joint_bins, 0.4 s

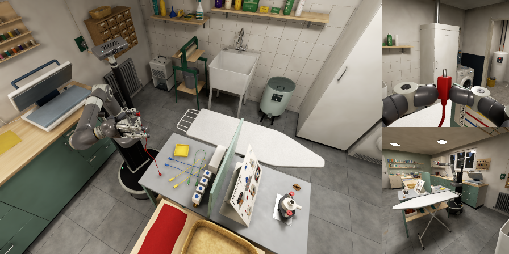R joints 29 9 -11 82 46 138 -50, 548 -52 1540, 38 92 11, 93 -38 -1, 12, tips 0 -21 158, 30 114 166, 0 14 160, -30 110 169. Torso joints 709. Base. Camera 1153 -302 2134, -47 46 -75, 73 68 -4

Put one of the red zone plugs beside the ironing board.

146 151 139 115 88 162 86 1 128 128 128 128 128 128 128 128 128 128 128 128 128 128 128 128
